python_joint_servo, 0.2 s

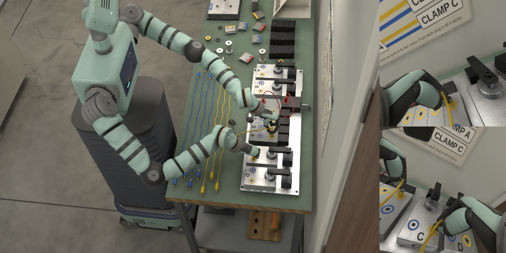R joints 42 38 -37 90 51 -78 90, 586 -186 90, 9 29 -95, 95 -31 0, 0, tips 15 30 105, 14 45 105, 6 37 53. L joints 79 1 -73 30 60 -57 99, 651 -69 89, 9 -29 -95, -96 -29 0, 0, tips 14 -31 104, 14 -46 104, 6 -37 55. Torso joints 329. Base. Camera 687 -1132 1615, -20 56 -80, 98 16 -13
right.servo_j([0.727, 0.669, -0.642, 1.569, 0.885, -1.364, 1.569])
right.gripper.move(0.000)
right.move_thumb(0.015, 0.030, 0.105)
right.move_index(0.014, 0.045, 0.105)
right.move_middle(0.006, 0.037, 0.053)
left.servo_j([1.385, 0.012, -1.271, 0.531, 1.042, -0.996, 1.723])
left.gripper.move(0.000)
left.move_thumb(0.014, -0.031, 0.104)
left.move_index(0.014, -0.046, 0.104)
left.move_middle(0.006, -0.037, 0.055)
torso.move(0.329)
base.move(0.000, 0.000, 0.000)

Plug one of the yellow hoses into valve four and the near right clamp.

right.servo_j([0.761, 0.707, -0.625, 1.631, 0.962, -1.481, 1.592])
right.gripper.move(0.001)
right.move_thumb(0.014, 0.028, 0.105)
right.move_index(0.013, 0.048, 0.105)
left.servo_j([1.422, 0.116, -1.300, 0.721, 1.109, -1.140, 1.795])
left.gripper.move(0.010)
left.move_thumb(0.013, -0.022, 0.104)
left.move_index(0.013, -0.056, 0.105)
left.move_middle(0.005, -0.036, 0.061)
